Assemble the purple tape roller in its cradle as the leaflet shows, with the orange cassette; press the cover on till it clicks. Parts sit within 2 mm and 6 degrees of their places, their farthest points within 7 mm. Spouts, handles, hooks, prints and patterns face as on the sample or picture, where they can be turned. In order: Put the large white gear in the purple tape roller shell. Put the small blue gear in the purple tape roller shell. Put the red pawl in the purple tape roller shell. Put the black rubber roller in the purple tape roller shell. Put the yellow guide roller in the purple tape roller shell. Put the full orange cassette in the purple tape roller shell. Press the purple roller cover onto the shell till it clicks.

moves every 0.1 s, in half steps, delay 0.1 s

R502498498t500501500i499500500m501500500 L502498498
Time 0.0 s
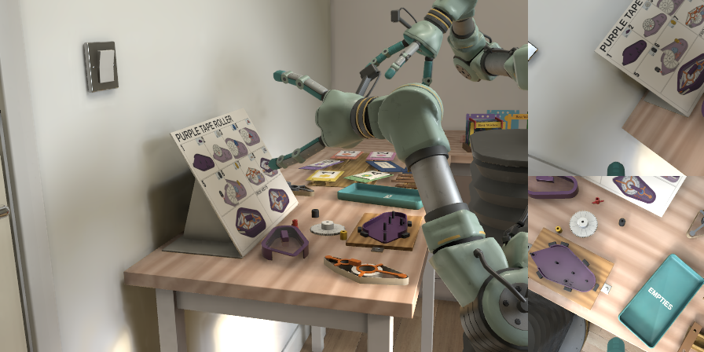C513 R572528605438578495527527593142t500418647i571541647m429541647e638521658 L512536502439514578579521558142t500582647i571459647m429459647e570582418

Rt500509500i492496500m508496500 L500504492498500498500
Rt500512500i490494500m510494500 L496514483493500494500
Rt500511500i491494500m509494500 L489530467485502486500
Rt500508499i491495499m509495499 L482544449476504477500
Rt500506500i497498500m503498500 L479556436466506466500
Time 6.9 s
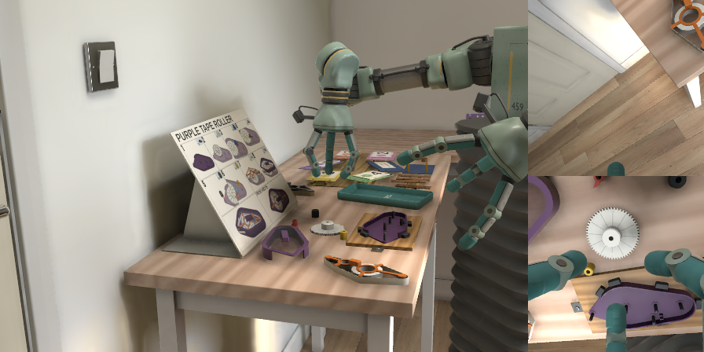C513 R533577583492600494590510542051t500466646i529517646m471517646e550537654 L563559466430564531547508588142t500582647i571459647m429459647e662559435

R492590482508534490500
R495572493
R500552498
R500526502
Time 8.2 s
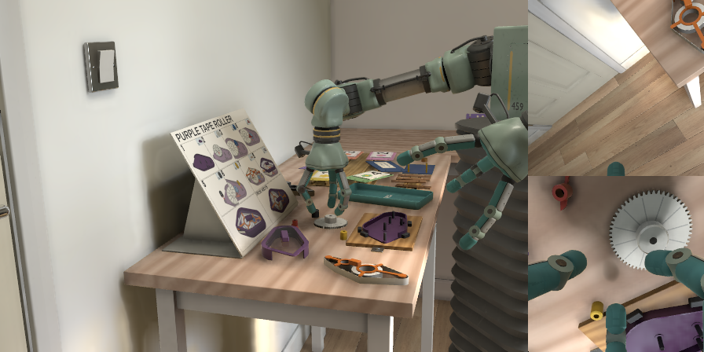C513 R532595583500600500599500514052t500466646i529517646m471517646e551545650 L563559466430564531547508588142t500582647i571459647m429459647e662559435

R514514542500518500500
R508512520
hold
hold
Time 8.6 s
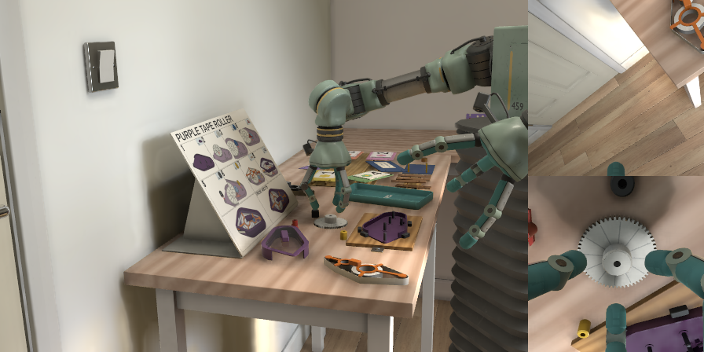C513 R534597591500600500600500501052t500466646i529517646m471517646e555546658 L563559466430564531547508588142t500582647i571459647m429459647e662559435

R502498502
hold
hold
hold
R502506502t500504500i496498500m504498500
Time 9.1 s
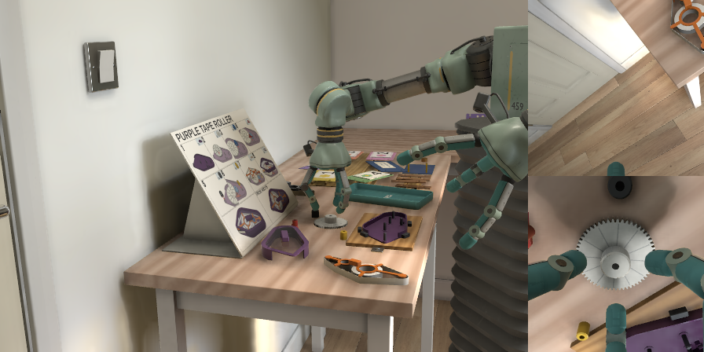C513 R534597591500600500600500501052t500466646i529517646m471517646e555546658 L563559466430564531547508588142t500582647i571459647m429459647e662559435

R501516504500500498500
R501528504t500504500i496498500m504498500
R502530502t500504500i496497500m504497500
R500526502t500504500i496497500m504497500
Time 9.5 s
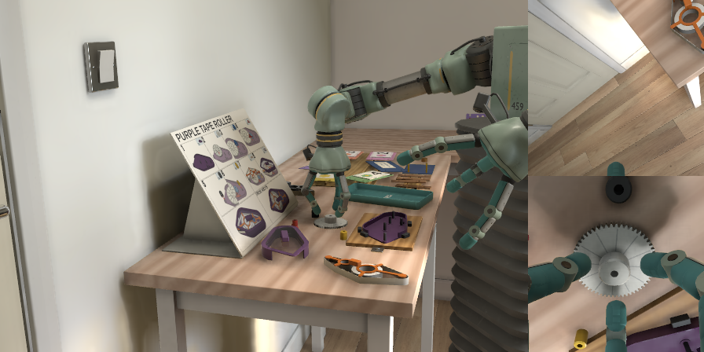C513 R534601592501600500600499501043t500470646i526515646m474515646e555548659 L563559466430564531547508588142t500582647i571459647m429459647e662559435

R502516500t500504500i496497500m504498500
R502508500t500504500i496498500m504498500
Rt500504500i496498500m504498500
Rt500504500i496498500m504498500
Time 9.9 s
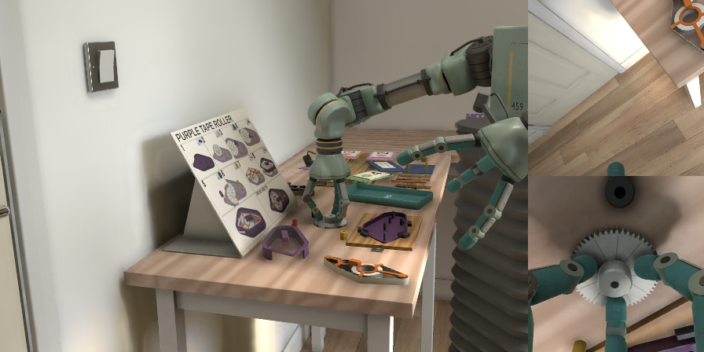C513 R534604592501600500600499501033t500475646i521512647m479512647e556550658 L563559466430564531547508588142t500582647i571459647m429459647e662559435

Rt500504500i496498500m504498500
Rt500504500i496498500m504497500
Rt500504500i496498500m504497500
Rt500502499i497498498m503498498
R502498502t500506497i491495495m509495495
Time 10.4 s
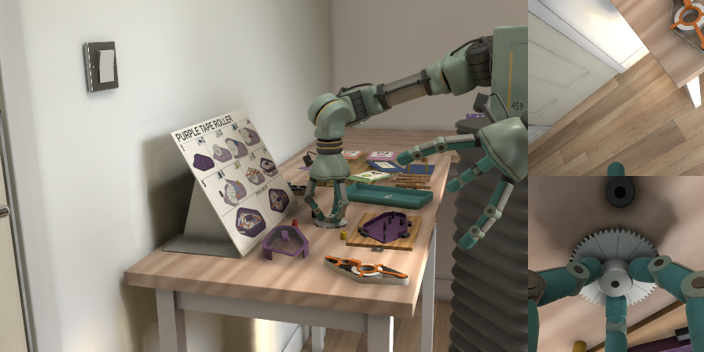C513 R534604592501600500600499501025t500479647i518510647m482510647e556550658 L563559466430564531547508588142t500582647i571459647m429459647e662559435

Rt500511494i485491491m515491491
Rt500513494i484491491m516491491
Rt500512495i485491492
R502490502
R502480502m515491492
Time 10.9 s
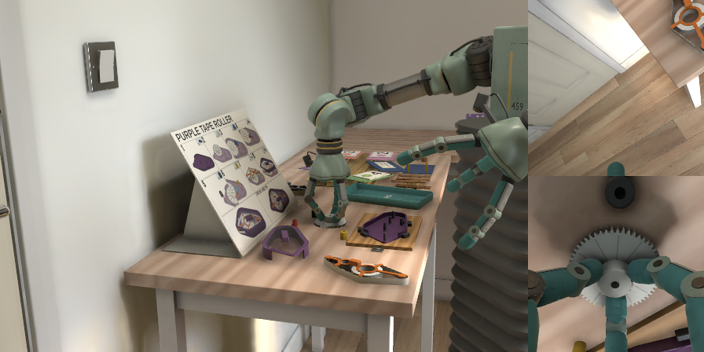C513 R534604592501600500600499501022t500480646i516509646m484510646e556550658 L563559466430564531547508588142t500582647i571459647m429459647e662559435

R505460497500508500500
R512438492500522500500
R527432477500540500500
R548444459500554500500e479482467
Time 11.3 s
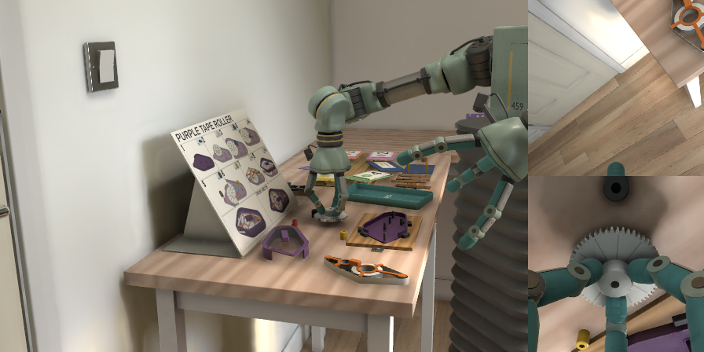C513 R535598591501600500600499497022t500480646i516509646m484510646e555547658 L563559466430564531547508588142t500582647i571459647m429459647e662559435

R565466444500562500500e477488454
R573484438502566500500e476496448
R577494437500568500500e478498440
R579498435500568500500e479504434
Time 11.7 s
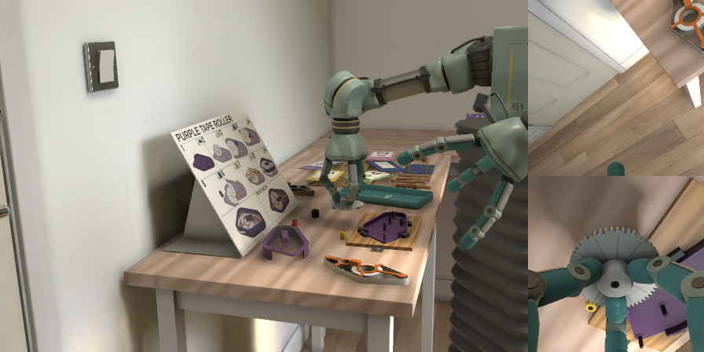C513 R544591583500600500593500463022t500480646i516509646m484510646e551545652 L563559466430564531547508588142t500582647i571459647m429459647e662559435

R577502437500564500500e480502430
R570508441500554500500e484504431
R555514454500540500500e489506445
R535520473e497512467
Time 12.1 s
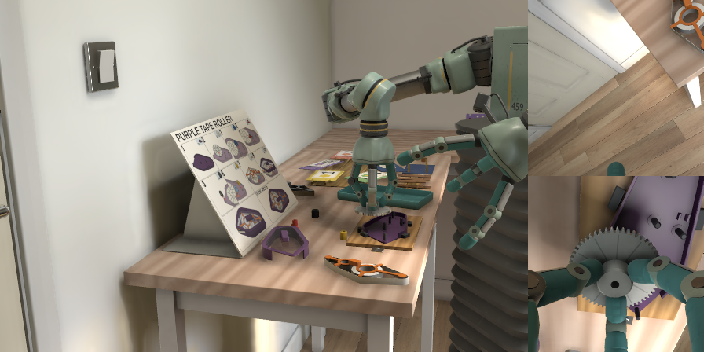C513 R557592571500600500572500431022t500480646i516509646m484510646e548545640 L563559466430564531547508588142t500582647i571459647m429459647e662559435

R517520489e501514486
Re503510497
hold
R502498502498500500500
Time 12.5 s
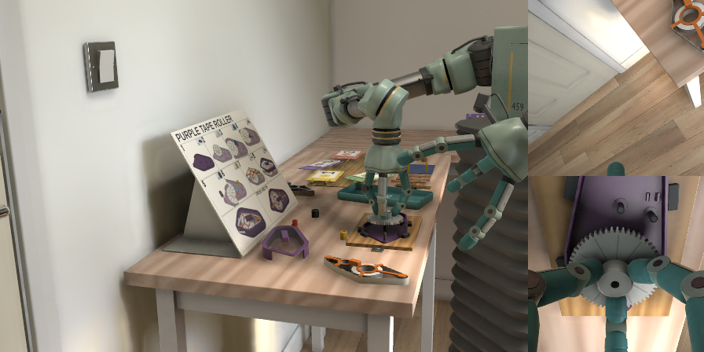C513 R561595568500600500565500424022t500480646i516509646m484510646e548547636 L563559466430564531547508588142t500582647i571459647m429459647e662559435

hold
hold
R502500502
R500504502
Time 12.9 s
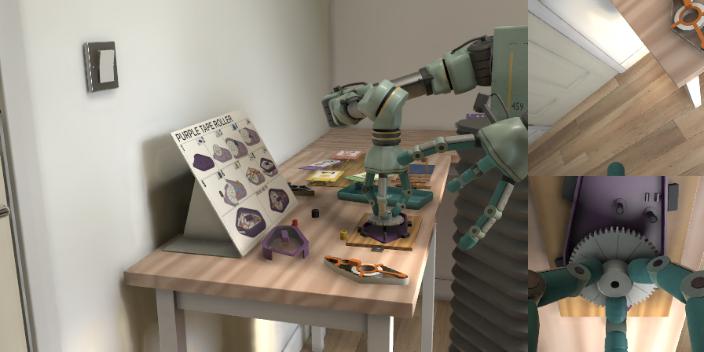C513 R561596568500600500565500424022t500480646i516509646m484510646e548547636 L563559466430564531547508588142t500582647i571459647m429459647e662559435

R500508502
R500510502
R502510502
R502510502
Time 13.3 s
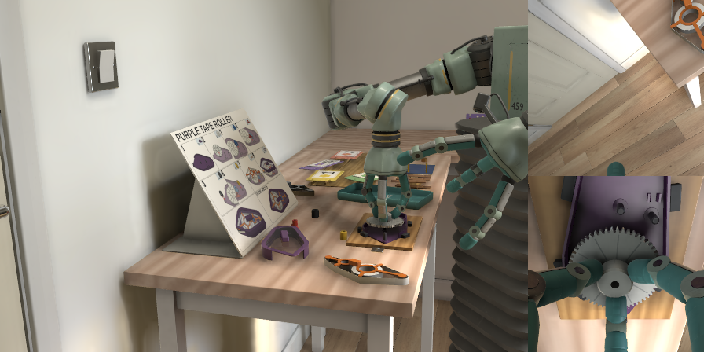C513 R561597568500600500565500424022t500480646i516509646m484510646e548548636 L563559466430564531547508588142t500582647i571459647m429459647e662559435

R502512502
R502512502
R502512502
R502510502
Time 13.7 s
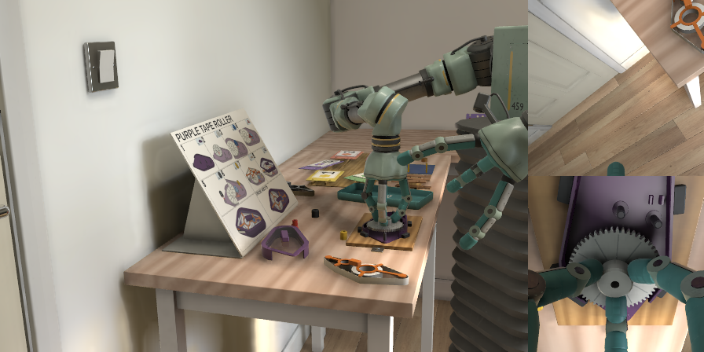C513 R561599568500600500565500424022t500480646i516509646m484510646e549549636 L563559466430564531547508588142t500582647i571459647m429459647e662559435

R502508502
hold
hold
hold
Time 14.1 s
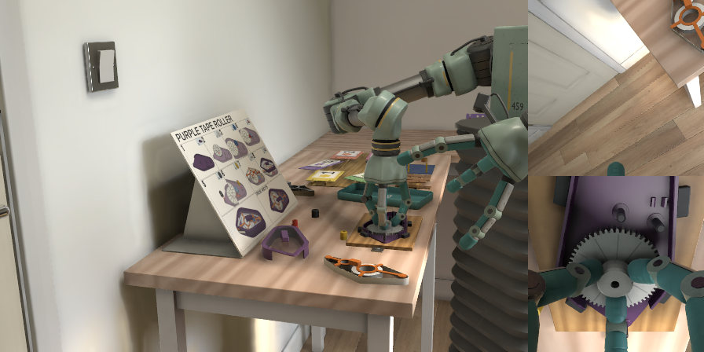C513 R561601568500600500565500424022t500480646i516509646m484510646e549551636 L563559466430564531547508588142t500582647i571459647m429459647e662559435

hold
Rt500512494i486490492m514492493
hold
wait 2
Rt500506498i492495497m507495497
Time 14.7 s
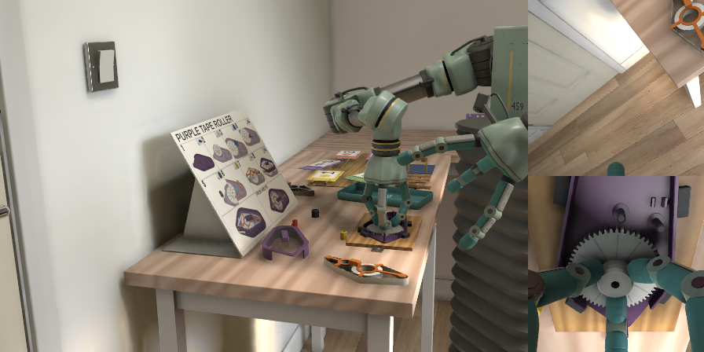C513 R561601568500600500565500424022t500480645i517509646m484510646e549551636 L563559466430564531547508588142t500582647i571459647m429459647e662559435

R499496504t500500501i499500500m500499500
R499488504t500498500i501501500m499501500
R499478504t500498500i502501500m498502500
R497462512500502500500t500497499i503502499m497502499
R493448525500504500500t500497500i503501500
